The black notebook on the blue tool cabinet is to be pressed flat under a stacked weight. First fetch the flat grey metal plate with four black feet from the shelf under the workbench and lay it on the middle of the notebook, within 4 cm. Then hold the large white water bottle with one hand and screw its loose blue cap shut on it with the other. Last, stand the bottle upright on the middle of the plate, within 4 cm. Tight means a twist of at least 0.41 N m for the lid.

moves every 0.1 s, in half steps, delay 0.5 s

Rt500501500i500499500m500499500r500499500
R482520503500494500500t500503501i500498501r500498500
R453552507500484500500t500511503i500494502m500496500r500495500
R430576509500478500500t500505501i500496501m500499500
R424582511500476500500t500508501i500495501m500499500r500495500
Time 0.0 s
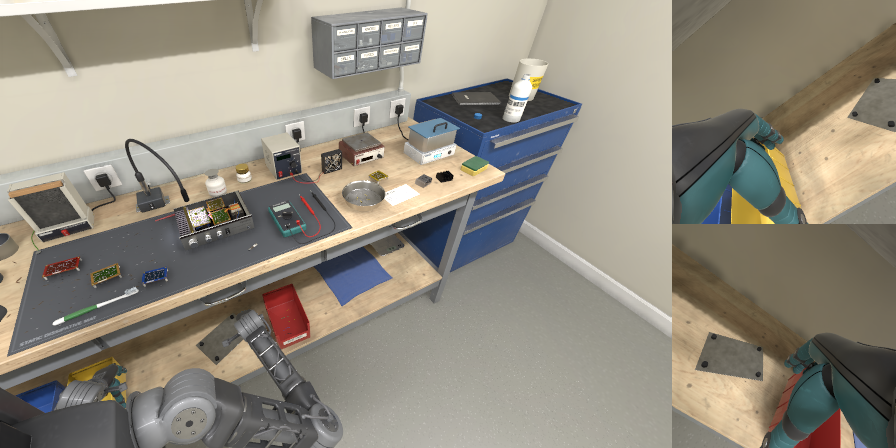C542 R418765403500600501454499589096t515488623i521606624m504606625r487607622e487722312 L327762354500600500548500412096t515512623i521394624m504394625r487393622e316746251

R424582511500476500500t500500499i500499499m500495500
R425580510500476500500t500500499i500502499m500495500r500497500
R427580509501476502500t500500499i500504498m500495500r500497500
R427580509501474502500t500502500i500503498m500495500r500496500
R425580510500474500500t500503500i500498498m500495500r500496500
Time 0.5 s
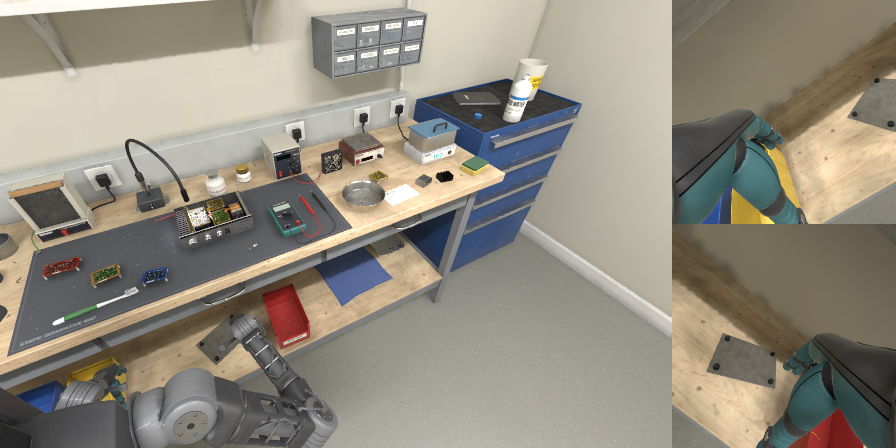C542 R410774405500600500446500584092t515496625i521601626m504604625r488602622e484725317 L327762354500600500548500412096t515512623i521394624m504394625r487393622e316746251

R427580512498476501500t500505501i500501499m500499500r500499500
R428582510498476501500t500517501i500499500m500497500r500499500
R431582511501476502500t500503500i500502499m500496500r500496500
R449578508501482502500
R474572505
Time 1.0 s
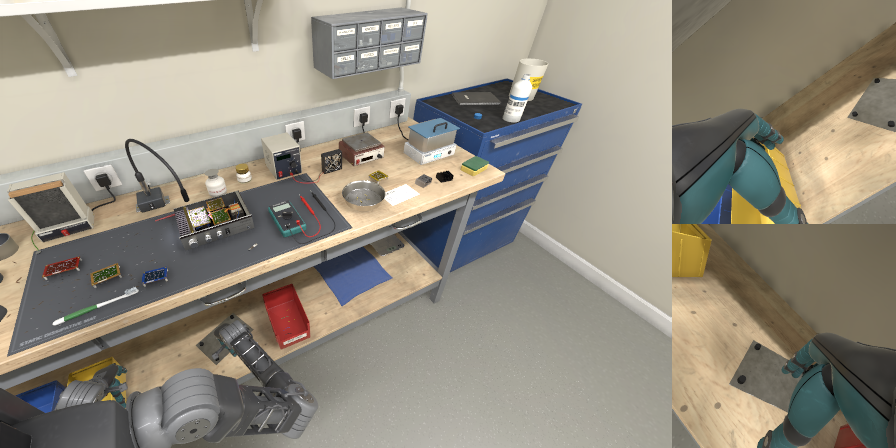C542 R389798408500600500427500568083t515498624i521595627m504597625r488596622e471732328 L327762354500600500548500412096t515512623i521394624m504394625r487393622e316746251

R494552499i500498499m500499500
Ri500497500
R502504499t500501500i500499500
Rt501516500i500493501m500495500
Rt500499500i500498500m500499500
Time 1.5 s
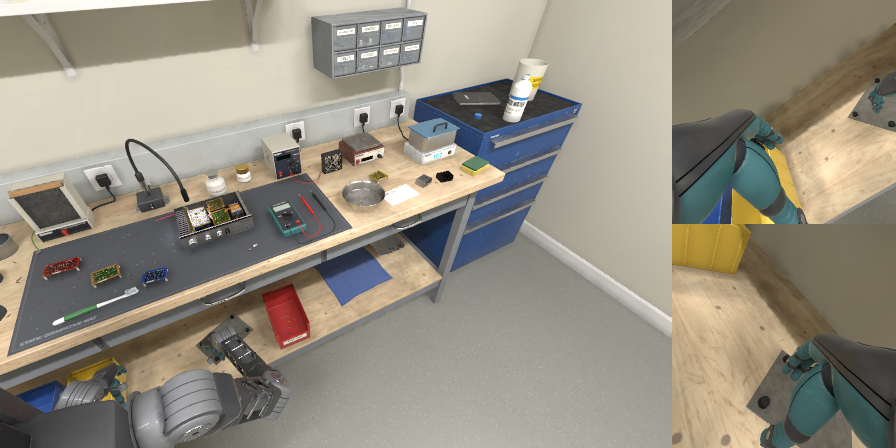C542 R372819411500600500415500553074t515504625i521595626m504592625r488592622e453736339 L327762355500600500548500412096t515512623i521394624m504394625r487393622e316746251

Rt500496500m500501500
R502502499
R502514496
R501526494
R500532493500500497500
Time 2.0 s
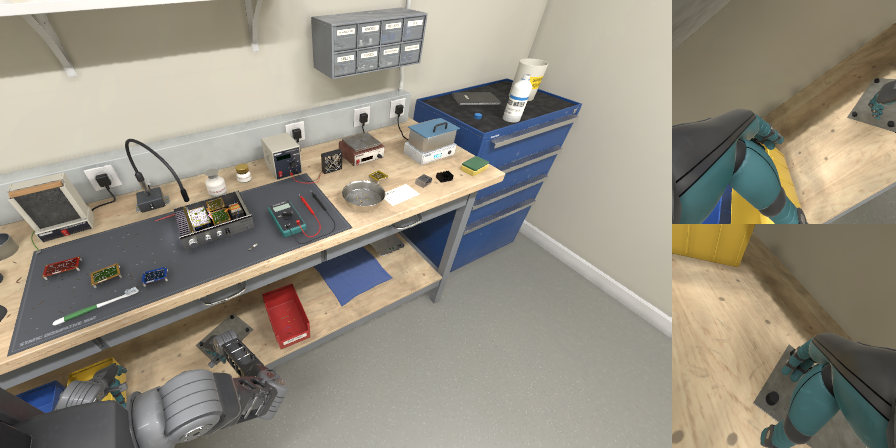C542 R372823410500600500415500553064t515510625i521590626m504589625r488591622e449737340 L327762354500600500548500412096t515512623i521394624m504394625r487393622e316746251

R502530493
R512518489
R525506484
R547500473
R563500464
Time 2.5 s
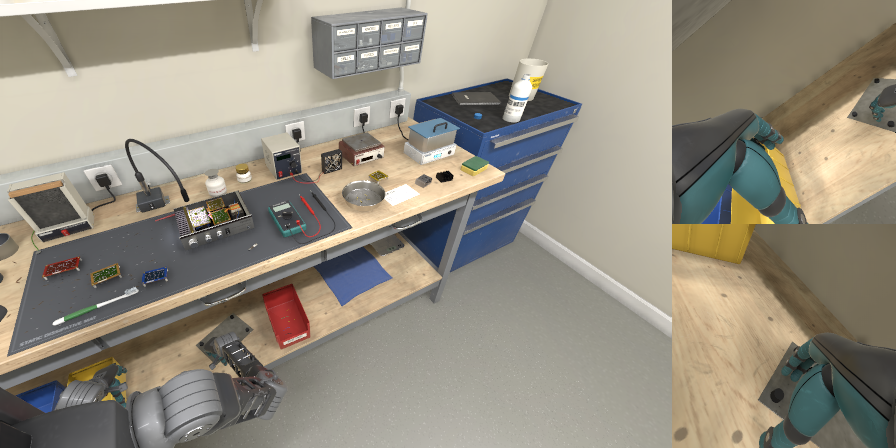C542 R372827410500600500415500553073t515503625i521591626m504591625r488591622e448738340 L327762354500600500548500412096t515512623i521394624m504394625r487393622e316746251

R570502456m500498500
R570502456m500497500
R568502458
R566500459
R566500459m500496500e556476471
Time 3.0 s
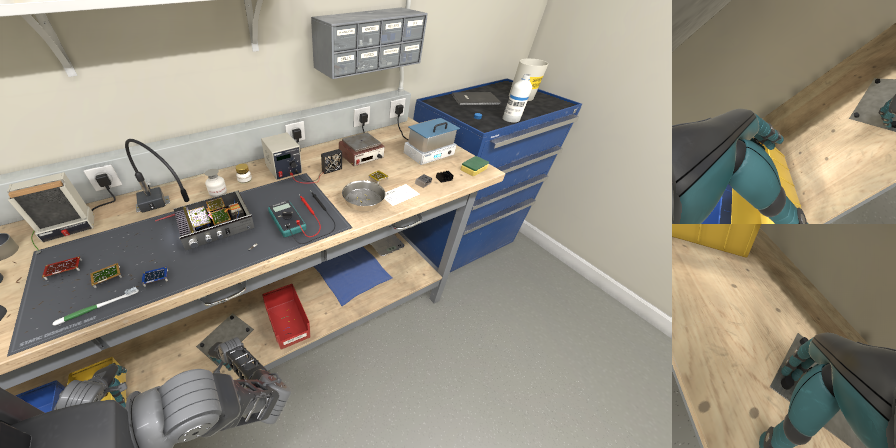C542 R378830405501600500415500553074t515503625i521591626m504593625r488591622e451738338 L327762355500600500548500412096t515512623i521394624m504394625r487393622e316746250

R568500458e554474473
R568502458e553468478
R568502458m500496500e553464484
R569500459e552462487
R565500460m501496500e547462490
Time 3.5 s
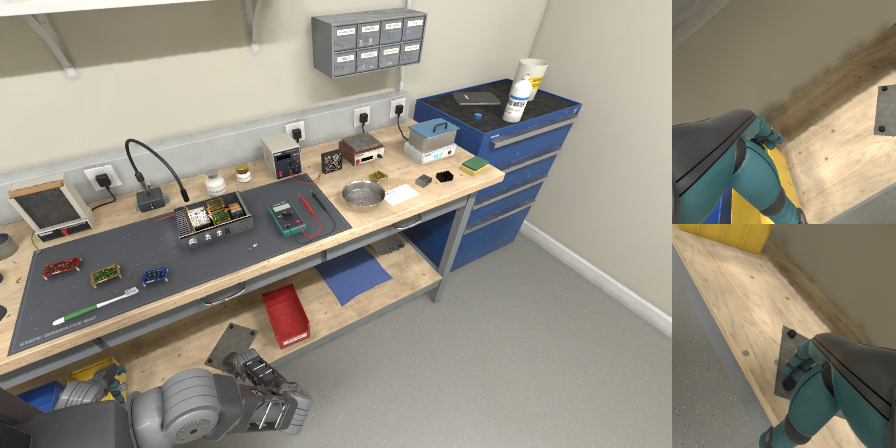C542 R394830395501600501415500553074t515503625i521591626m504593625r488591622e468733330 L327762355500600500548500412096t515512623i521394624m504394625r487393622e316746250

R552500467e536466496
R535500477e523474498
R517498490e512488499
Rm500498500e504496499
Rm500499500
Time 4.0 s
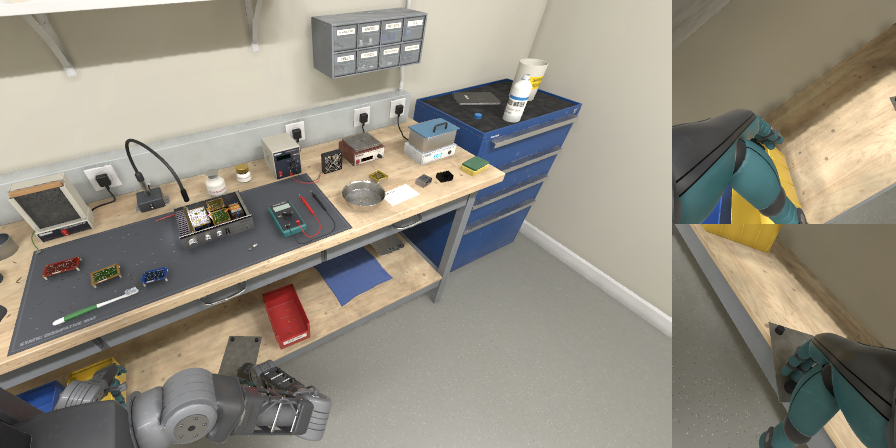C542 R413830384501600501415500553073t515503625i521591626m504591625r488591622e482725324 L327762355500600500548500412096t515512623i521394624m504394625r487393622e316746250

hold
R500500500500500503500m500501500
R497498500503500508500m499502500
R490494500507500512500
R494494502508500514500e510456577
R501496502509500513500
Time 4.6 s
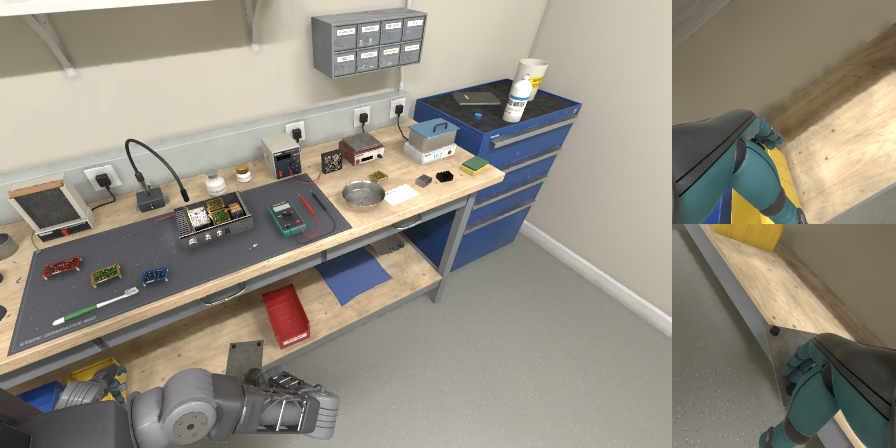C542 R419829379501600500415501553072t515503625i521591626m505589625r488591622e487719323 L327762354500600500548500412096t515512623i521394624m504394625r487393622e316746250

R509496506512508513500t500502500i500499500m500499500r500498500e500464564
R495498496516518515500t500512500i500494500m500496499e498500501
R486504488521524515500t500503500i500496500m500496500r500496500
R481508484522528513500i500499500m500499500
R482508489523528515500t500509499i500494500m500495500r500496500
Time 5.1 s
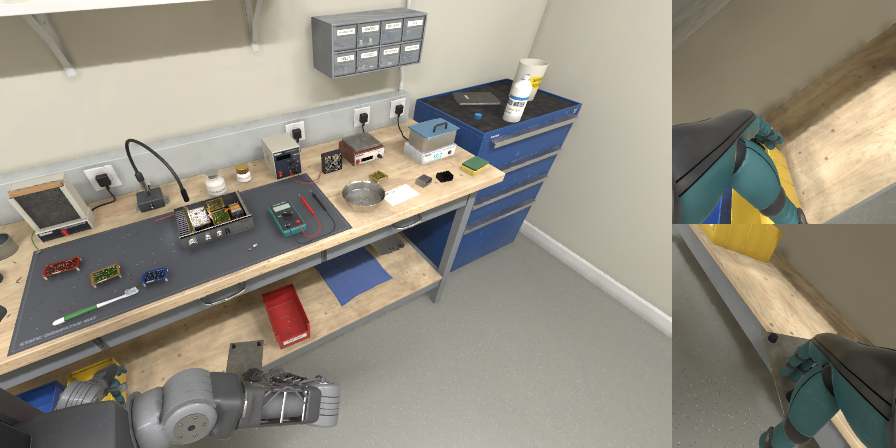C542 R418829379494600503415494553073t515503625i521591626m504590625r488591622e489715331 L327762354500600500548500412096t515512623i521394624m504394625r487393622e316746251

R482506496523528515500t500502500i500498500m500497500
R482506499523528515500t500509500i500494500m500496500r500496500
R482508496522528513500t500498500i500499500m500498500
R481508491522528513500t500507499i500496500r500496500
R480508493523528515500t500499500i500498500m500497500
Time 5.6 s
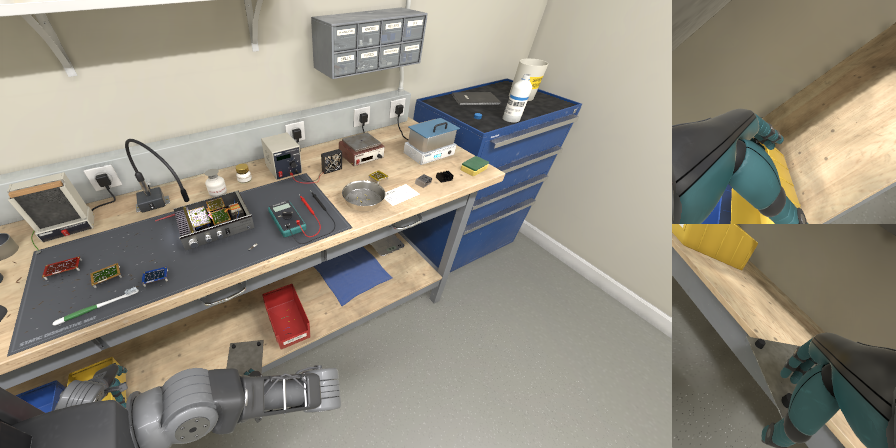C542 R416829379483596522426473562064t515508625i521587626m504587625r488588622e488715333 L327762354500600500548500412096t515512623i521394624m504394625r487393622e316746251

R480508493523530515500t500508499i500495499r500496500
R479506495523530515500t500499500i500498500m500496500
R480506497522528513500t500502500i500497500m500495500r500496500
R480508497522528513500t500504500i500497500m500498500
R480508497523528515500t500502500i500496500m500496500r500496500
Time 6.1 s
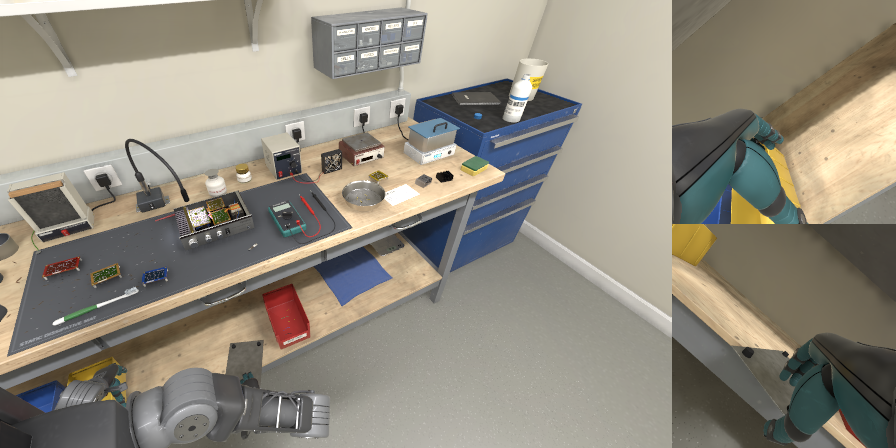C542 R411830379480587546448451570053t515514625i521581626m504583625r488583622e481726321 L327762354500600500548500412096t515512623i521394624m504394625r487393622e316746251

R478508497523528515500t500508499i500495500
R479506505521526512500t501516497i500490499m500494499r500496500
R482506516516520508500t500502500i500498500m500499500
R488504531509512506500t500504499i500496499m500497499
R494502546504506502500t499491502i500504501m500499501
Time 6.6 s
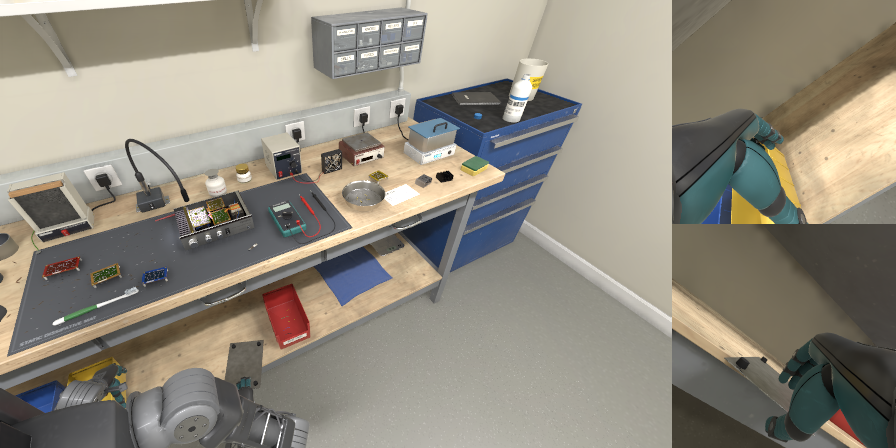C542 R407831378484573567474431568043t515519624i521576625m504577625r488577622e465737312 L327762354500600500548500412096t515512623i521394624m504394625r487393622e316746251

R499500543
R499500523
hold
hold
R499500498t500506500i500493500m500494500r500495500
